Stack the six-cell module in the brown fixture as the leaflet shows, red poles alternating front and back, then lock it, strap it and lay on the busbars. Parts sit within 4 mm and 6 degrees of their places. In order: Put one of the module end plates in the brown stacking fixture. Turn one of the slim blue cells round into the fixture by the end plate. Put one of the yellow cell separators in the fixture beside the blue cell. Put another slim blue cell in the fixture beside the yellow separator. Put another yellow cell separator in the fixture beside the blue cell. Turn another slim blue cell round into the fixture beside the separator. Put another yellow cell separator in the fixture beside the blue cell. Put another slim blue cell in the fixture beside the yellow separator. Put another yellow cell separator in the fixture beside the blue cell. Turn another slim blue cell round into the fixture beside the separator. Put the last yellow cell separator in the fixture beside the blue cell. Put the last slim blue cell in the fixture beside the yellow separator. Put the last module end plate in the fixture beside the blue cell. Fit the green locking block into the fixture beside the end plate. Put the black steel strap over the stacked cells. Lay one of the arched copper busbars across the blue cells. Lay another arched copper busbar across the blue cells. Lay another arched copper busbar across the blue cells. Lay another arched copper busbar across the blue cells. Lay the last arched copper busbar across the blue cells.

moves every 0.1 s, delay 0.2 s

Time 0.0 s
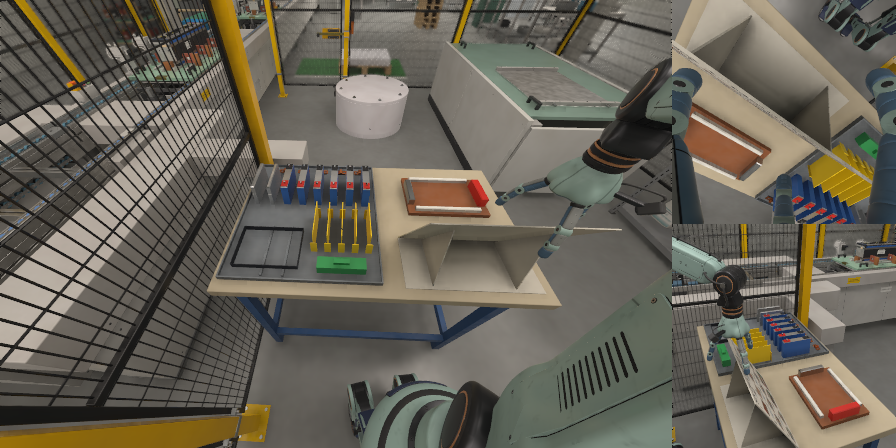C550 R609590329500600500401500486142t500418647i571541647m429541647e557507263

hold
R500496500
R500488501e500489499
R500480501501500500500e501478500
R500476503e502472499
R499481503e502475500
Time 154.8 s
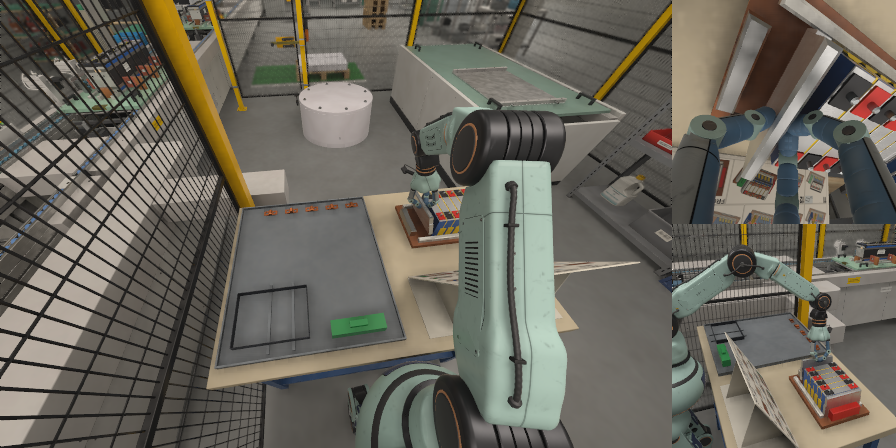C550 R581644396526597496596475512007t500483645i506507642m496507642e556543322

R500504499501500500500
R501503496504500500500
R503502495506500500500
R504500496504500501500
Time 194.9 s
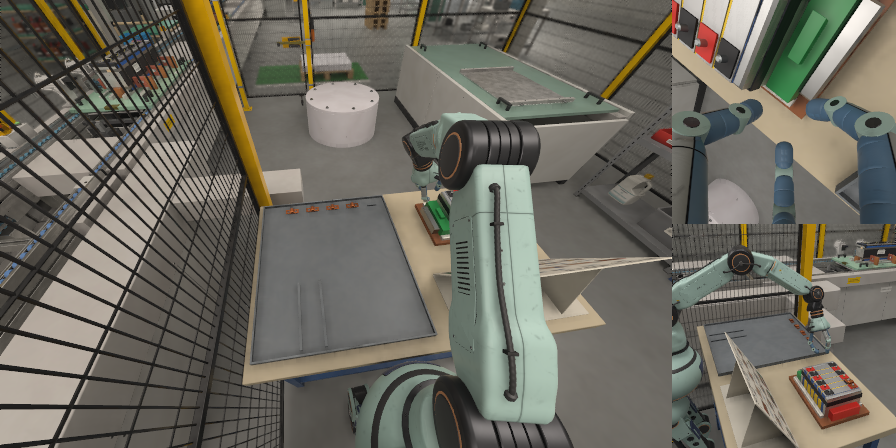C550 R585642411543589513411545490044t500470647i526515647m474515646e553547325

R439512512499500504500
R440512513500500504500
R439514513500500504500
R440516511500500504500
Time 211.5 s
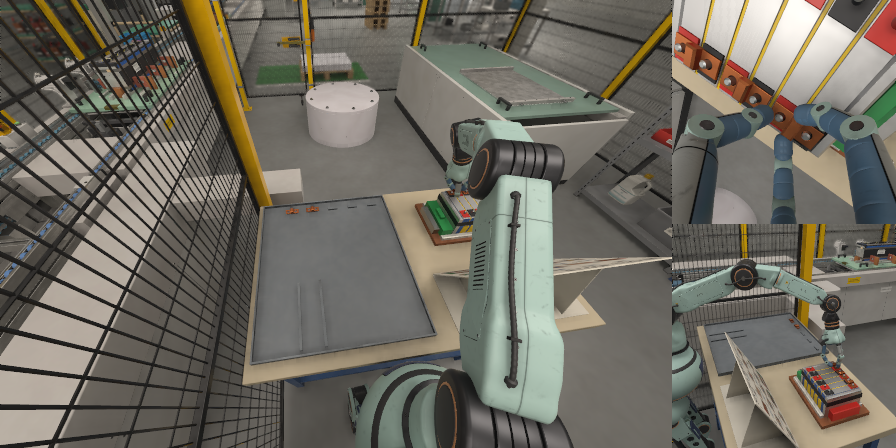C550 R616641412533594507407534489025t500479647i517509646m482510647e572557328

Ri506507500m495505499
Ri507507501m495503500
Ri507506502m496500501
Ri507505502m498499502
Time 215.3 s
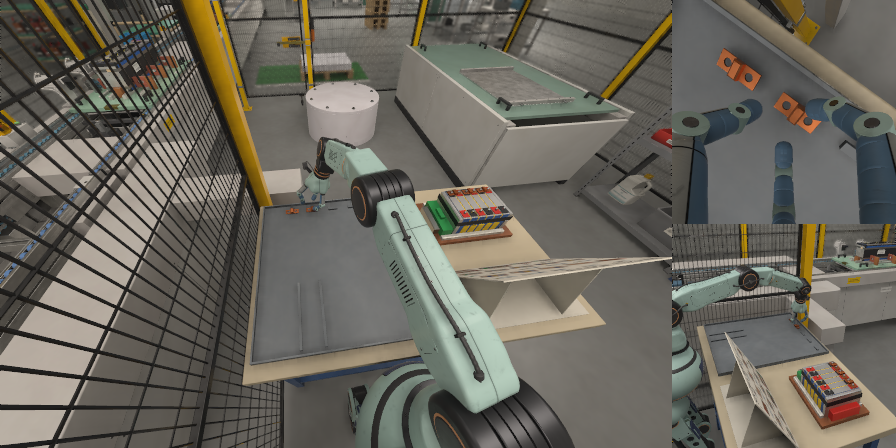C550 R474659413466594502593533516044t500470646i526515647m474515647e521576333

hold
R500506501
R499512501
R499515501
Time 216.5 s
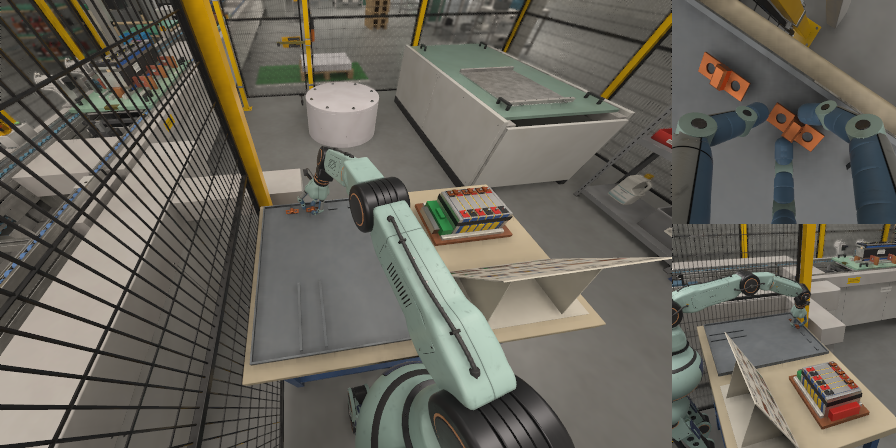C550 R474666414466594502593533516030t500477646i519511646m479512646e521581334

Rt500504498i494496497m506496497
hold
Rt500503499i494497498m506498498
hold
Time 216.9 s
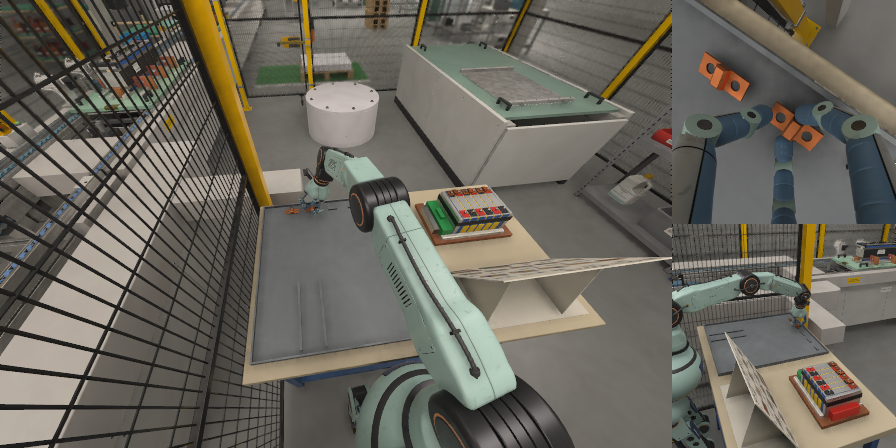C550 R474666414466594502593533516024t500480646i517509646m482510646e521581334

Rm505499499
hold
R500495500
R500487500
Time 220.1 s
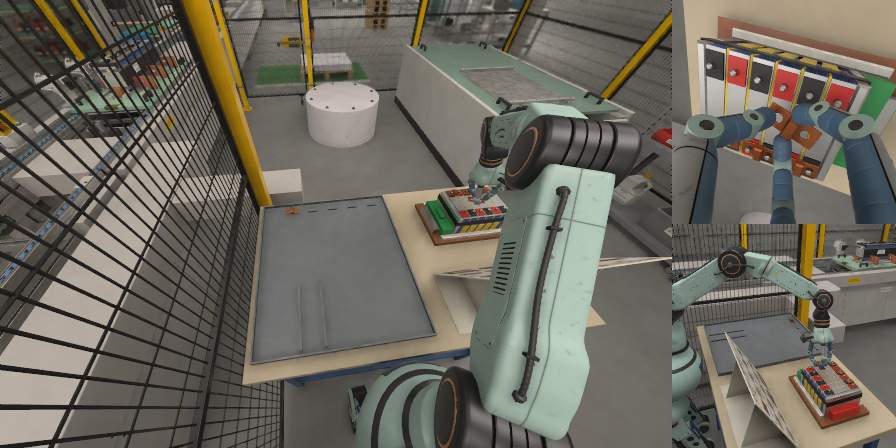C550 R631634391529596498405530506021t500483645i516507646m482509646e580545318

R516505498497492497500
hold
hold
R500501500501500500500
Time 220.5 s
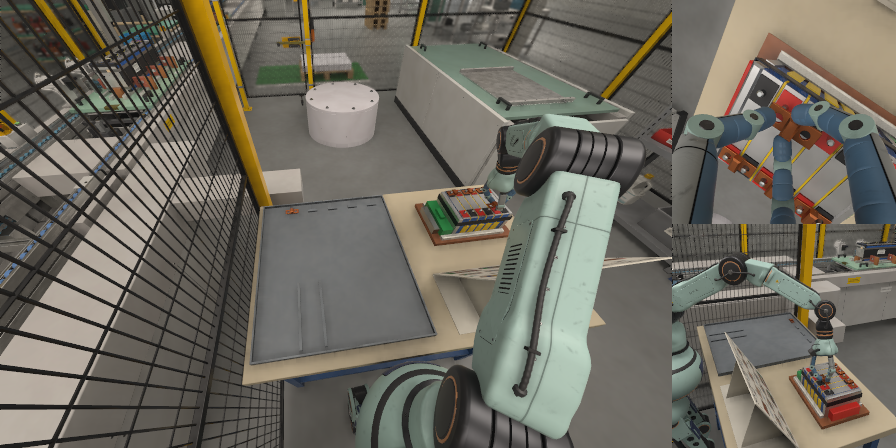C550 R642636389535594497407534484021t500483645i516507646m482509646e583548319

R499504499504502501500
R499507498506504502500
R499507498505503502500
R499506499
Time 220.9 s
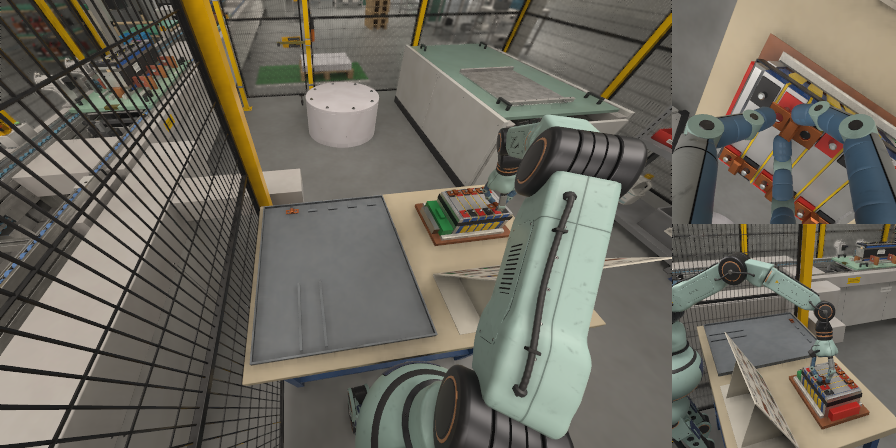C550 R642638389534594500407534488021t500483645i516507646m482509646e583546317

R500506500
R500507500
R500506500
R500504500
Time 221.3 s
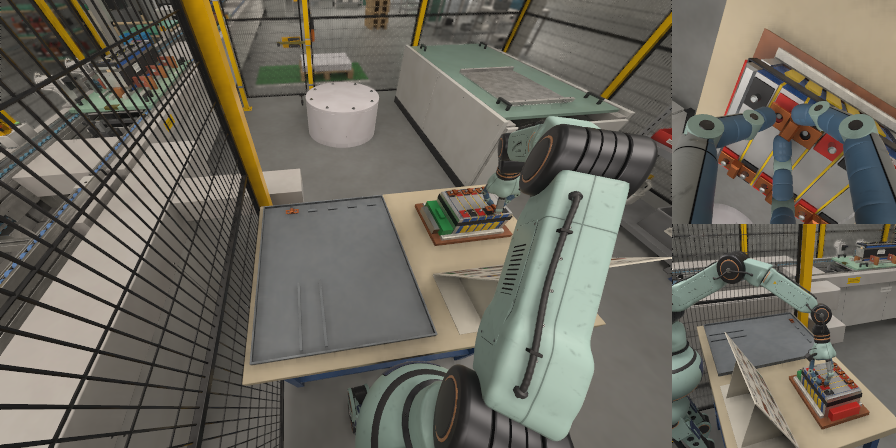C550 R642640389533594503406533490021t500483645i516507646m482509646e584546317

R500502500t500497501i498501499m502500499
Rt500492502i504505500m497503500
Rt500489502i508507501m494506501
Rt500491501i509508501m493506500
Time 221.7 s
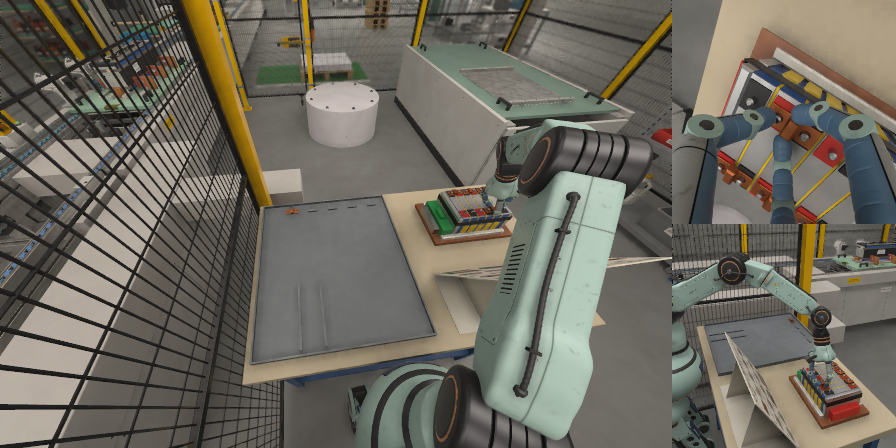C550 R642642389533594503406533490022t500482645i516507646m481509646e584547318

Ri509508501m495504500
Ri509508502m496502500
Rt500499500i504503501
Ri501501501
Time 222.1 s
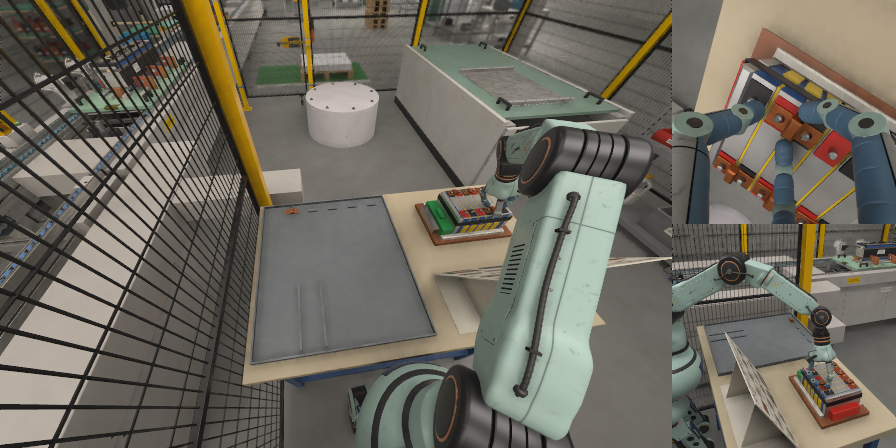C550 R642642389533594503406533490040t500472646i524514646m476514646e584547318

Ri498499500m498502501
Ri498498500
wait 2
R500492500m498503501
R498485500500501500500t500499500i501500500m496503502
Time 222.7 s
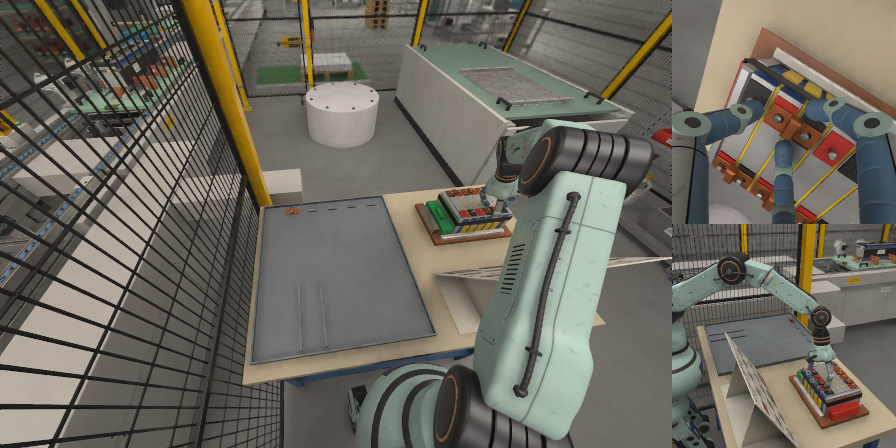C550 R642642389533594503406533490042t500471647i525515647m475514646e584547318

R492487501501504501500m499501500
R483493502502508502500m500499500
R467495504504515505500
R452495506506522507500
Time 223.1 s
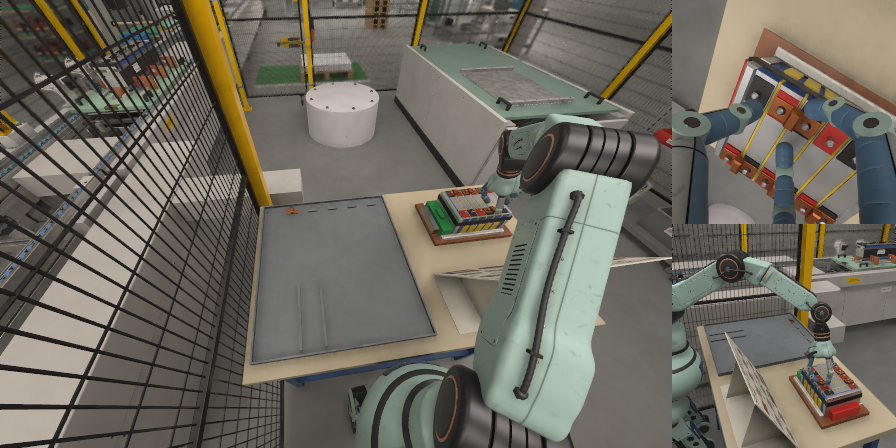C550 R639637389532595502405532495045t500470647i526514647m473516647e582544317

R440498507507527509500
R437501507506529510500
R436504507505530510500
R436506507504530510500
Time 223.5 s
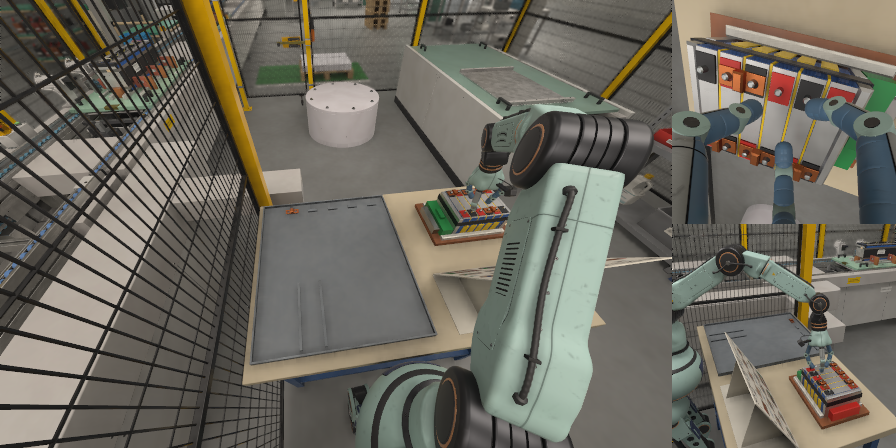C550 R621636392524597502406523524044t500470647i526514647m474515647e575541317

R434507507503530511500
R436507507503530510500
R436507507502531510500
R435507507501531510500
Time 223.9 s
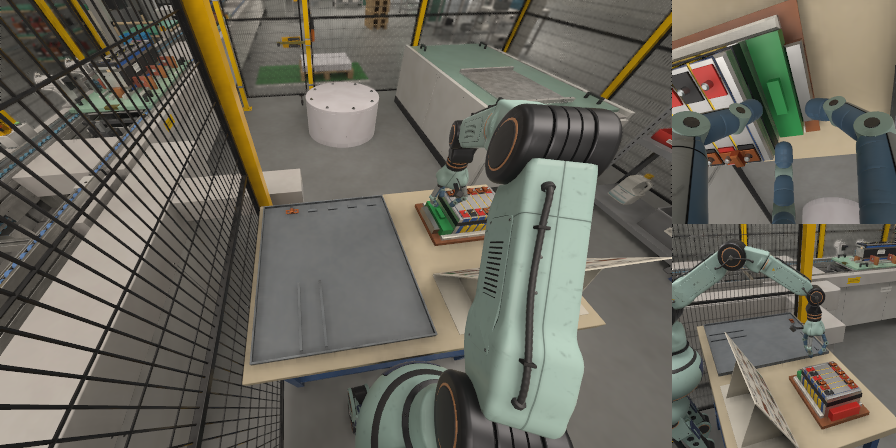C550 R592638395511599501424508565044t500470647i526515647m474515647e566539318

R435507508499530510500
R435507508498530510500
R435508507497531510500
R436507507497531510500
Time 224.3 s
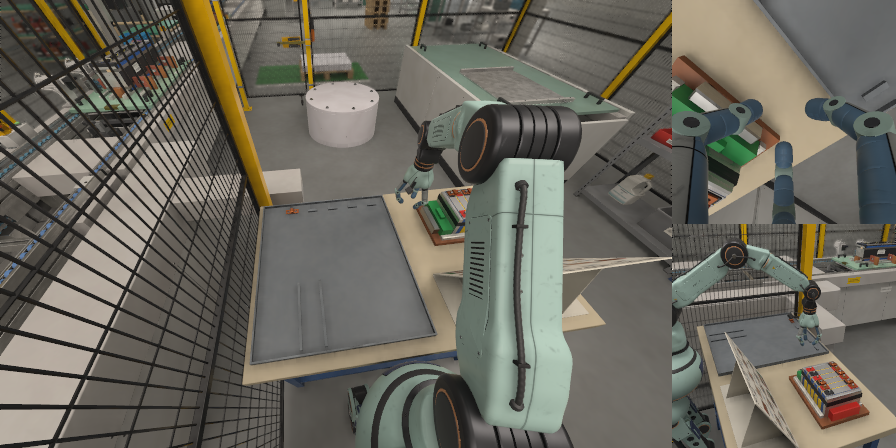C550 R560642398496600500466498594044t500470647i526515647m474515647e554541321

R435507508496531510500
R435508508495531510500
R434508508494530510500
R435508507493530510500
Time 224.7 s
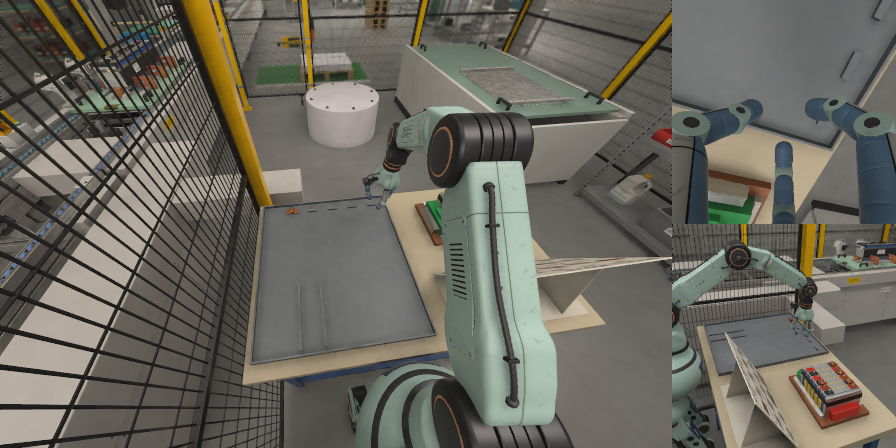C550 R532645402483599500512502599044t500470647i526515647m474515647e544546324

R436508507491530510500
R436507508491529510500
R435508508490529510500
R436508508489528509500
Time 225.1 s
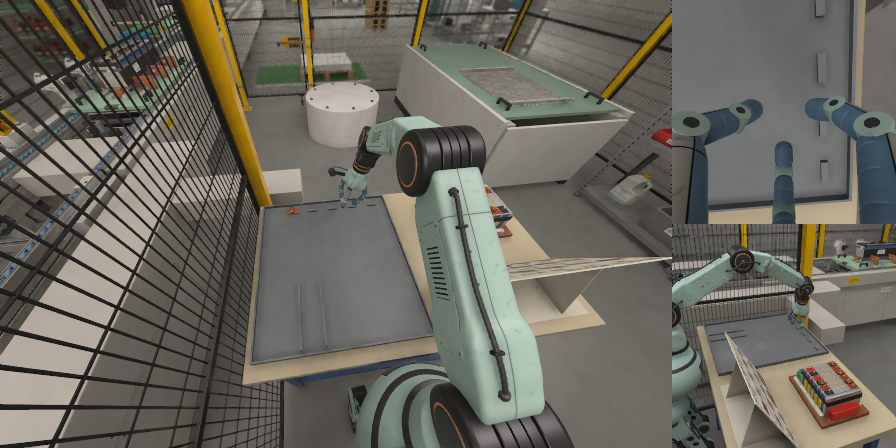C550 R503648405469595499553518583044t500470647i526515647m474515647e534554328

R436511508488528509500
R437513508488527509500
R442516507488525509500
R448518507488522508500
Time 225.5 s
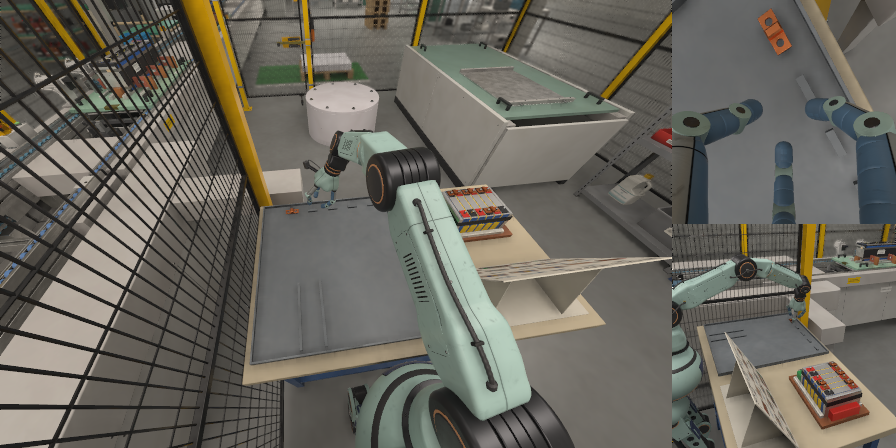C550 R475652408457590498578538549044t500470647i526515647m474515647e523568331

R463515505492516506500
R477510504495510504500
R489504502498505503500
R497503501
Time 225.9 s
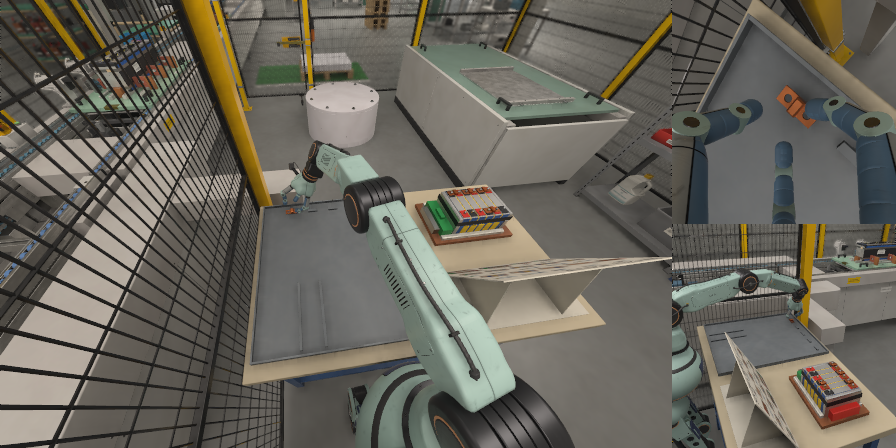C550 R455658410449586498584551519044t500470647i526515647m474515647e517584332

hold
hold
R500506501
R500512501
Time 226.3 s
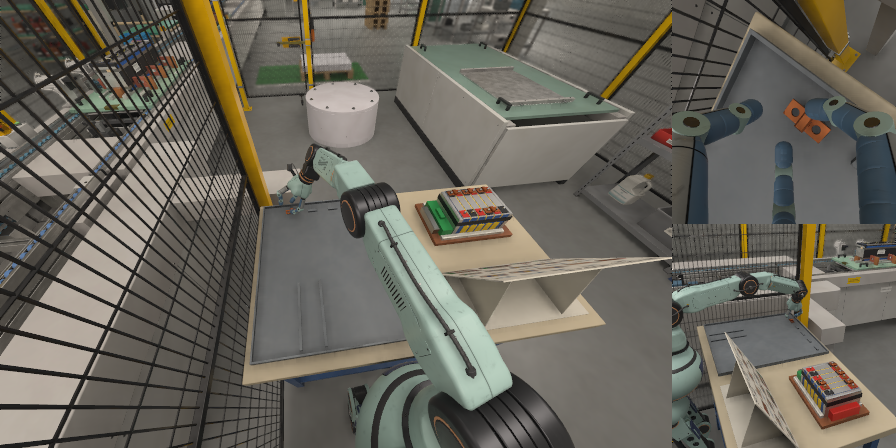C550 R453659410447585499584552516044t500470647i526515647m474515647e516584333

R501515501
R501514501t500506500i494497500m506497500
R500511501t500502500i497499499m503499499
R500507500t500505499i493497498m507496498
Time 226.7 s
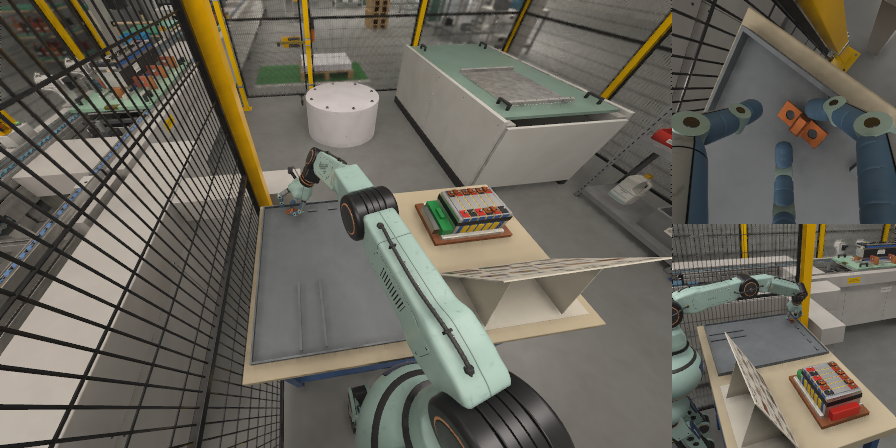C550 R453664411447585499584552516044t500470647i526514647m474515647e516589333

R500503500t500505500i495498500m505497500
Ri497498500m503498500
Ri498498501m503498501
Ri499499500m502499500
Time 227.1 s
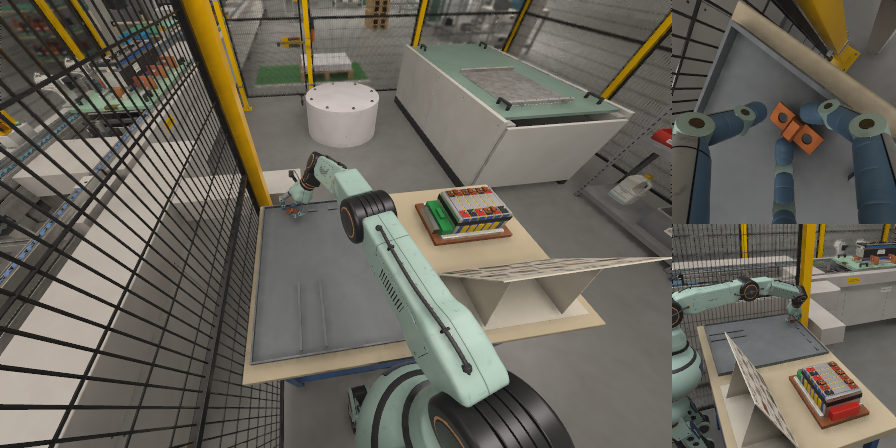C550 R453666411447585499584552516030t500477646i520512646m480511646e516590333

Rt500504499i494497498m506497498
Rt500502499i498499499m502499499
Rt500504499i495497498m505497498
Rt500502499
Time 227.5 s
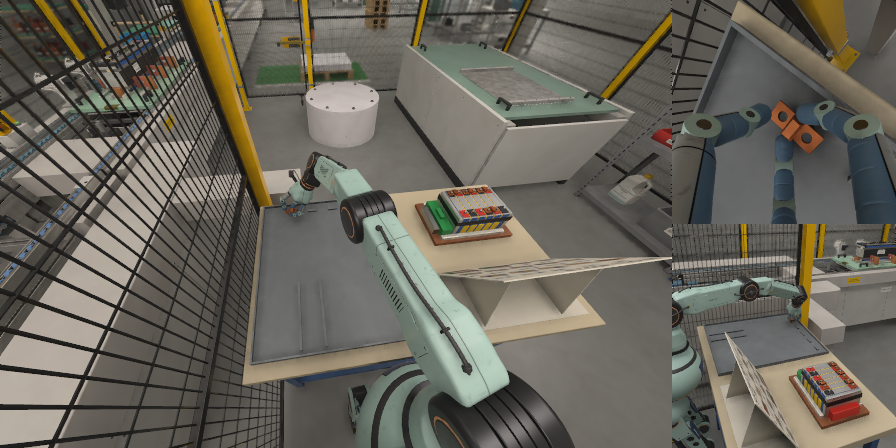C550 R453666411447585499584552516024t500480646i518510646m482510646e516590333

Rt500502499i495498498
Rm505498498
R500498500t500501500
R500492500
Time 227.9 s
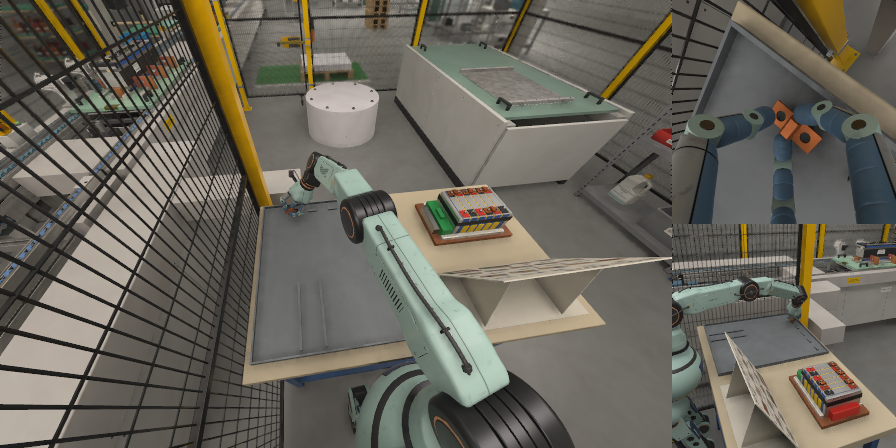C550 R453666411447585499584552516021t500483645i517508646m483508646e516590333

R501482500501499499500
R506468499502497498500
R514458497504494497500
R528451496507487495500
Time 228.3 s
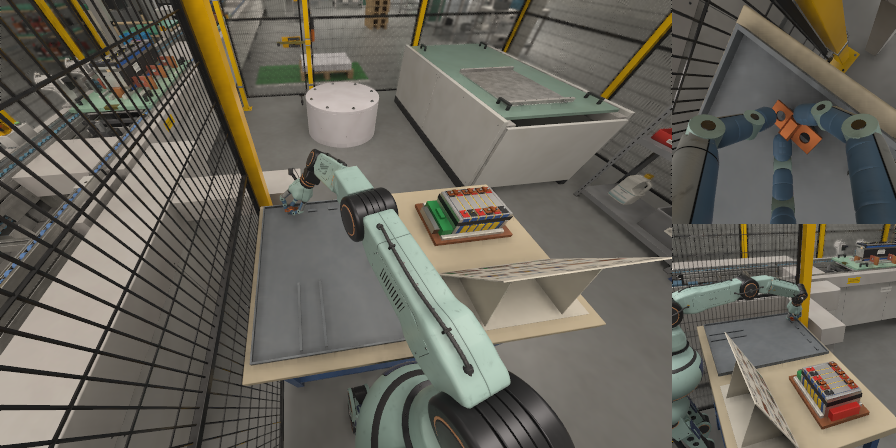C550 R454661411448585499584552517021t500484645i517508646m483508646e517584333

R541454495510481493500
R553466493512475491500
R560480492513471489500
R565490491513468487500
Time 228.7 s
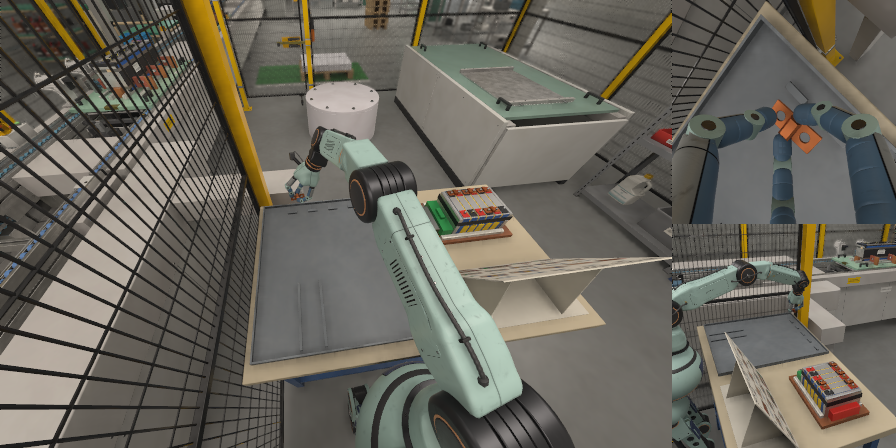C550 R467641409455589500581541541021t500484645i517508646m483508646e524562329

R566495491512467487500
R566497491510466487500
R565497491508466487500
R565497492507466487500
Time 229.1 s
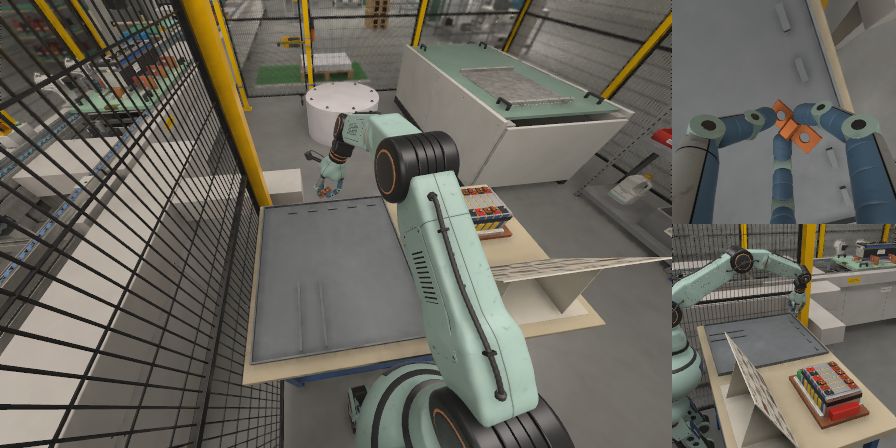C550 R496637405471596500557517581020t500484645i517508646m483508646e533548324

R565497492506466487500
R566497492504466486500
R566497492502466486500
R565497492501465487500
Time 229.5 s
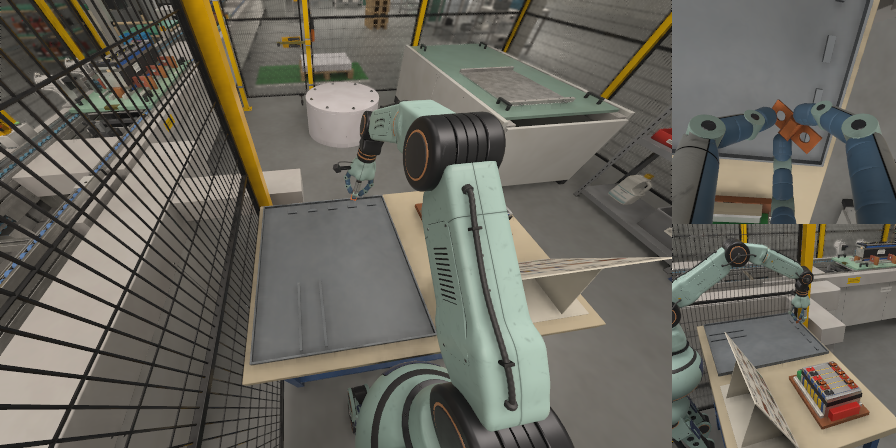C550 R525636401489599501511501599020t500484645i517508646m483508646e542541320

R565498491499465487500
R566498491498465486500
R565498492496466486500
R565497492494466486500
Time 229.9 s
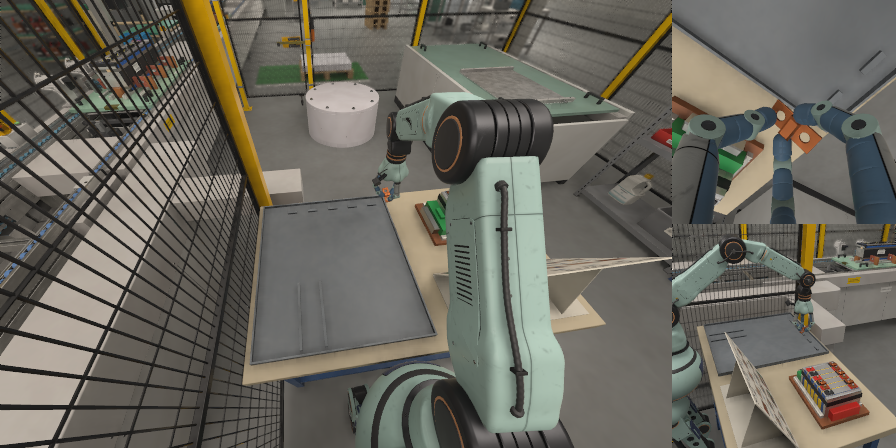C550 R554634397508600501460502592020t500484645i517508646m483508646e550536317

R566497492493465486500
R567497492491465486500
R566498492490467486500
R565500492489468487500
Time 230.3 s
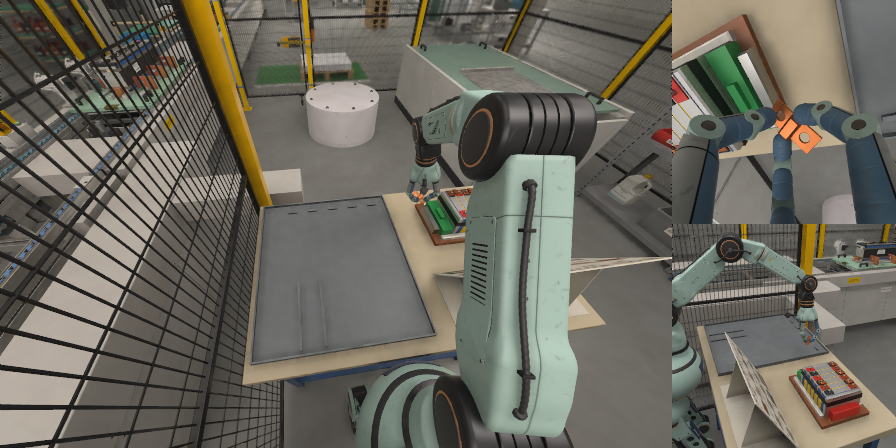C550 R583633393526596501422521559020t500484645i517508646m483508646e557534315

R566503492487468486500
R563507492486470487500
R555511493487474488500
R540510496491481491500
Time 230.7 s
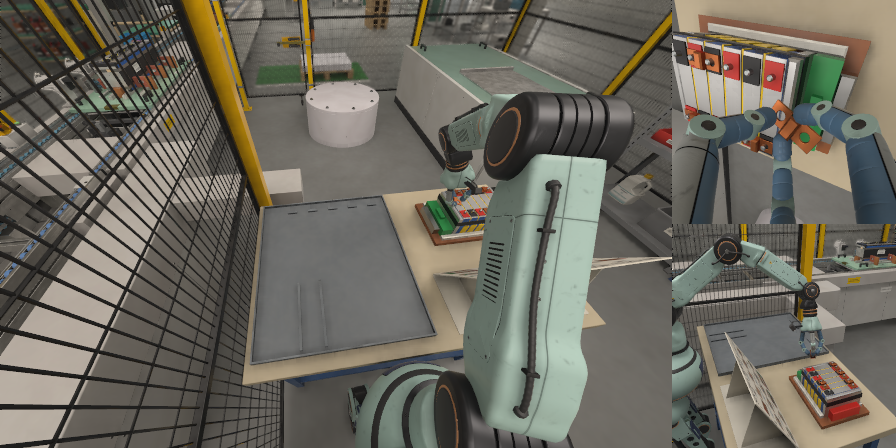C550 R611633390543590501411543512020t500484645i517508646m483508646e566536315

R525507498494488494500
R512504499
R504502500499499498500
R500500500
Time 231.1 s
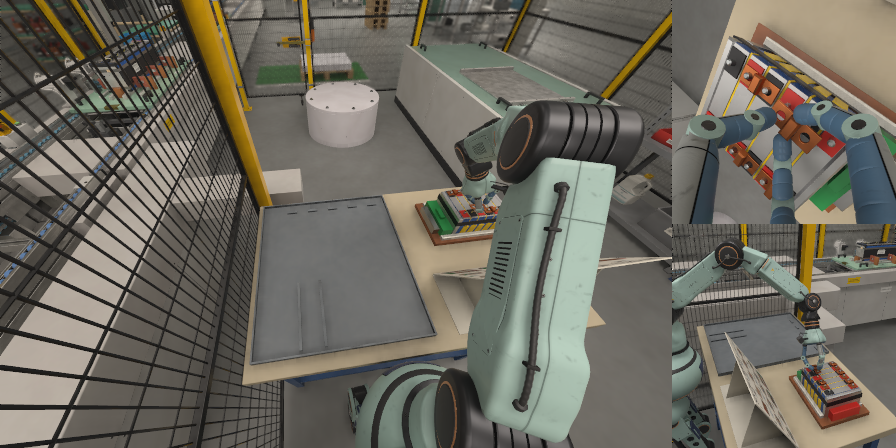C550 R626636388552585502416552485020t500484645i517508646m483508646e570538316

hold
hold
R499504500501499500500
R499508499501498499500
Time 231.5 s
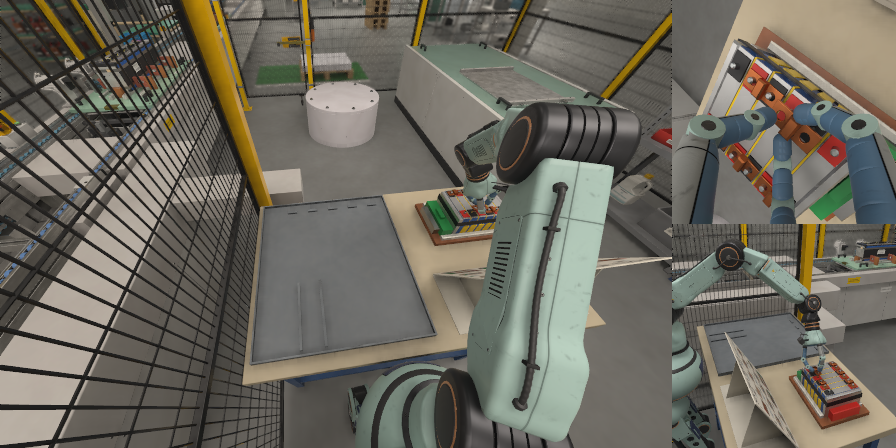C550 R627636388553585501417553484020t500484645i517508646m483508646e570538316

R499508499501498499500
R499506500
R500505500
R500506500
